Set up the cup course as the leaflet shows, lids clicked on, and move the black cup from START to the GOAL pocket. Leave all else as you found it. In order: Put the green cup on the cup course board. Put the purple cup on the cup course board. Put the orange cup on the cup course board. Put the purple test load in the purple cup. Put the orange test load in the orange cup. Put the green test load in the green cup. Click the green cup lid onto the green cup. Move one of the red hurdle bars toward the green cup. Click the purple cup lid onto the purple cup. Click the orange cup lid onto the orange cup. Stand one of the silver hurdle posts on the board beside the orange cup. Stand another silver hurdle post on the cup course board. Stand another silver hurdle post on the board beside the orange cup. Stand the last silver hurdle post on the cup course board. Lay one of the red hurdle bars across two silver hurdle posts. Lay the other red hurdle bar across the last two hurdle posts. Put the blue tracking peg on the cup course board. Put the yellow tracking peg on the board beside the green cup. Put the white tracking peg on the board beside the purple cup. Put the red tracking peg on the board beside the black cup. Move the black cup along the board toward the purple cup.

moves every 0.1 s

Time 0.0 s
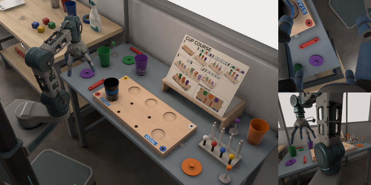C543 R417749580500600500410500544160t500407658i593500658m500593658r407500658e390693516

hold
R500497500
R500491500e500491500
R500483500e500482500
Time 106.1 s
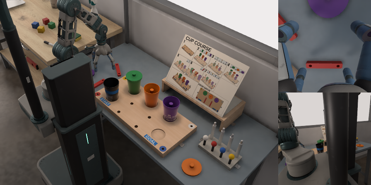C543 R440795644500600500554500584143t500420658i581500658m500582658r419500658e409675610

R482502497t500512500i488500500m500489500r511500500
R482501497t500511500i488500500m500489500r511500500
R482501498t500511500i489500500m500489500r511500500
R482502497t500512500i489500500m500489500r511500500
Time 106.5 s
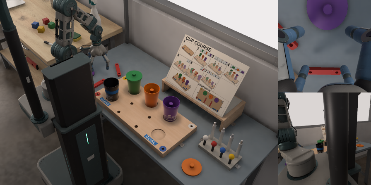C543 R432796643500600500554500584115t500434658i567500658m500569658r432500658e404674609

R481502497500500500500t500511500i488500500m500489500r511500500
R482502497t500511500i489500500m500489500r511500500
R482501497t500512500i488500500m500489500r511500500e485499499
R482502497t500512500i488500500m500488500r512500500e481500501
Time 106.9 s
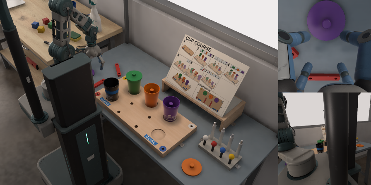C543 R425797642500600500554500584088t500449658i554500658m500556658r445500658e399674608

R481502498t500512500i488500500m500488500r512500500e479500502
R482502498t500512500i488500500m500488500r512500500e480500502
R483501497t500513500i487500500m500487500r513500500e481500501
R482501497t500512500i487500500m500487500r513500500e482500500
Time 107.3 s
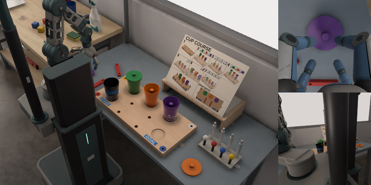C543 R417797641500600500554500584058t500464658i540500658m500542658r459500658e390674609

R483502498t500506500i488500500m500487500r513500500e483500500
R485502498t500504500i494500500m500494500r506500500e486501500
R491501499i495500500m500494500r506500500
Rt500505499i495500498m500495498r505500498
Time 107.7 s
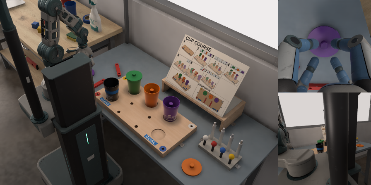C543 R412798641500600500554500584043t500470658i531500658m500532658r469500658e385674609

Rt500501500i498500500m500497500r503500500
Rr501500500
hold
R500503499t500502499i498500499m500498499r502500499
R501511499t500507498i491500497m500491497r509500497
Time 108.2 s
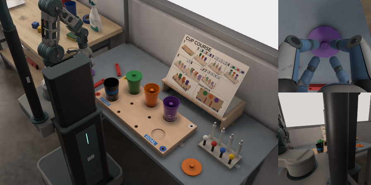C543 R412799640500600500554500584038t500472657i528500657m500529657r471500657e385674609

R501516499t500503499i495500499m500495499r504500499e506506513
R501516500t500506498i489500496m500489496r510500496e504508513
R499513499t500507501i494500501m500494501r506500501e504507510
R500511499t500500501i500500501m500500501r500500501e504505507
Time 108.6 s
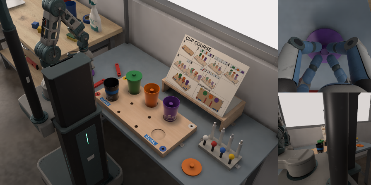C543 R412806640500600500554500584020t500480656i519500655m500519656r480500655e388677615

R500508500t500504498i495500498m500494498r506500498
Rt500504500i503500501m500498501r502500501
R500500500t500503501m500498501r499500501
Rt500497501i501500501m500501501r499500501
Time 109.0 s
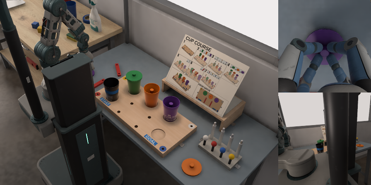C543 R412807640500600500554500584019t500481657i521500656m500520657r480500657e389678616

Rt500502497i492500496m500492495r508500496
Rt500508494i484500492m500484491r515500492
Rm500486492
hold
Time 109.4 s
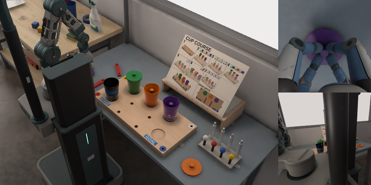C543 R412807640500600500554500584017t500481655i518500655m500517655r482500655e389678616

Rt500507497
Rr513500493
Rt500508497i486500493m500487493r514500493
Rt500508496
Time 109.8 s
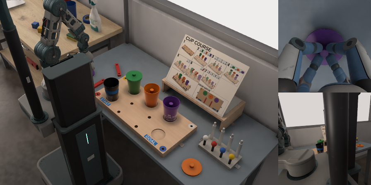C543 R412807640500600500554500584017t500481655i518500655m500517655r482500655e389678616

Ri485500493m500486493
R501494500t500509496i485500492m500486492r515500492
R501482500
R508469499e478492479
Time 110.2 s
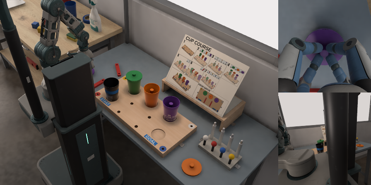C543 R413802640500600500554500584017t500481655i518500655m500517655r482500655e387677613

R518459498e477493476
R528456496t500507496i487500493m500488493r513500493
R537458496t500504498i491500496m500490496r509500496
R541463495500501500500t500495505i507500506m500507506r493500506
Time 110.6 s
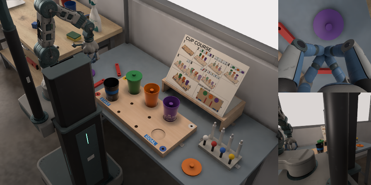C543 R425784639500600500554500584004t500488653i510500652m500511652r490500652e380674605

R527477497i506500506m500506506r494500506
Rt500497504
R501500500499500500500t500502499i497500499m500496499r504500499
R500500500t500501500i501500500m500500501r499500500
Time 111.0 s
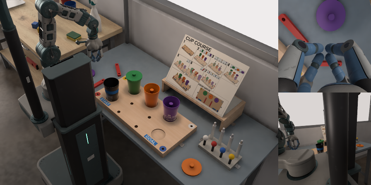C543 R430780638500600500554500584010t500485657i514500656m500514657r486500657e382673604

Rr499500500
R500500500t500496501i506500501m500506501r494500501
R496504500t500486500i515500501m500515500r485500501
R490510500t500487500
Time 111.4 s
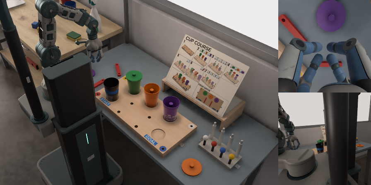C543 R429781638500600500555500584027t500477657i523500657m500522657r478500657e382674604

R482518501
R475525502i504500500
R472529503
R472528503
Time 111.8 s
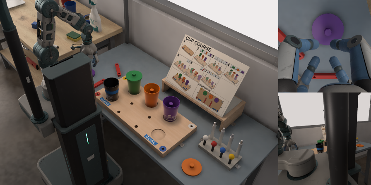C543 R419792639500600500555500584040t500471657i529500657m500529657r470500658e381674606

R477522502
R484515501e497506506
R492508500
hold
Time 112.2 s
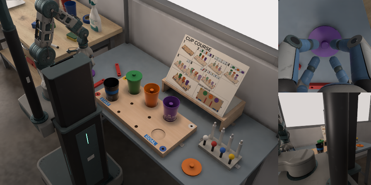C543 R413798640500600500555500584040t500471657i529500657m500529657r470500658e380676609

hold
hold
hold
R500508501i499500500r502500500
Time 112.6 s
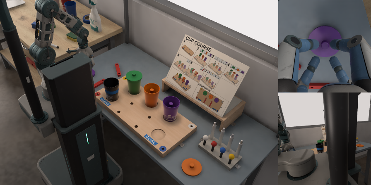C543 R413798640500600500555500584040t500471657i529500657m500529657r470500658e380676609

R501515501t500504499i494500498m500494498r507500498
R501517501t500504500i496500500m500496500r504500500
R500515500t500503499i495500498m500495498r505500498
R499513500t500503501i498500501m500498501r503500501
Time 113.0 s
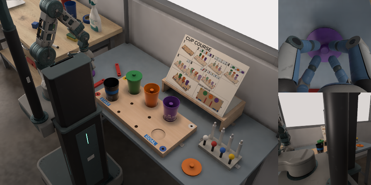C543 R413805640500600500555500584032t500474657i525500656m500525656r476500657e385679613

R500510500t500506500i495500500m500495500r505500500
R500505500t500504498i494500498m500494498r507500497
Rt500504500i497500501m500498501r503500500
Rt500503501i497500501m500498501r503500501
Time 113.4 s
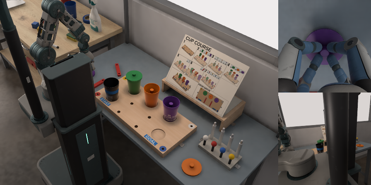C543 R413807640500600500555500584022t500479656i520500656m500521656r481500656e386680615

R500500500t500501502r501500502
Rt500504501i496500501m500497501r503500501
Rt500499500i501500500m500496500r499500500
Rt500505498i493500497m500494498r507500497
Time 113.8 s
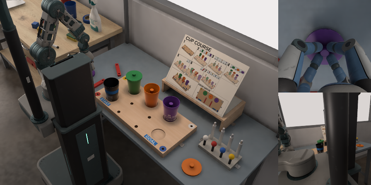C543 R413807640500600500555500584020t500480658i520500658m500519658r481500658e386680615

Rt500510494i486500492m500488493r515500492
Rt500513493i480500489m500483490r520500489
Rt500509496i486500493m500488494r514500493
Rm500488494
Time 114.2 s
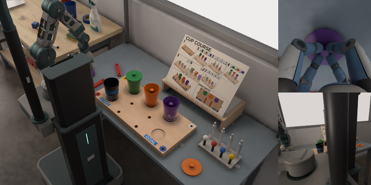C543 R413807640500600500555500584016t500482657i518500657m500518657r483500657e386680615

Ri486500493
R500498500t500509496
R501488500
R504476499
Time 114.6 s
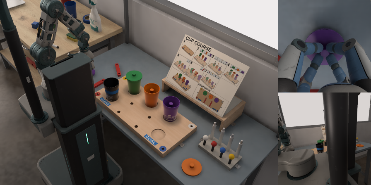C543 R413804640500600500555500584016t500482657i518500657m500518657r483500657e385679613

R512464498
R523457497t500510495i484500492m500486493r516500492
R532456497t500512494i482500490m500484491r518500490
R539459496t500513493i480500489m500482490r520500489
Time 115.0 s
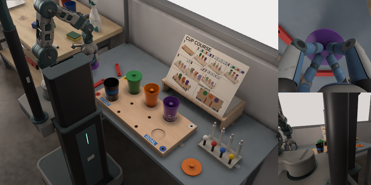C543 R424786639500600500555500584016t500482657i518500657m500518656r483500657e380674605

R543463495500501500500
R545465495
R546466495499501500500
R546467495
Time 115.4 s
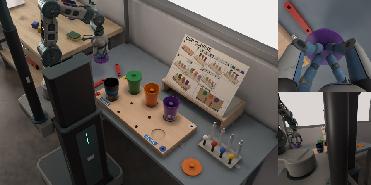C543 R442771636500600500556500583016t500483657i518500657m500518656r483500657e385674604

R546468495500501501500
R544470495
R535476496
R524484498
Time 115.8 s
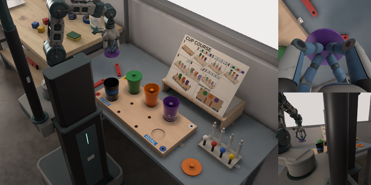C543 R458760634499600500556500583016t500483657i518500657m500518656r483500657e395674605

R512492499
Rt500508496i486500493m500489494r514500493
hold
hold
B497500499
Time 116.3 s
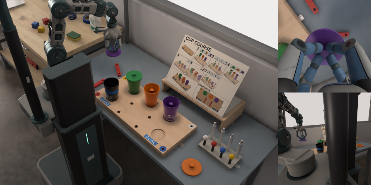C543 R460758634500600500556500583016t500482657i518500657m500518656r483500657e397675605

B488500497
B476500494
B464500491
B454500489
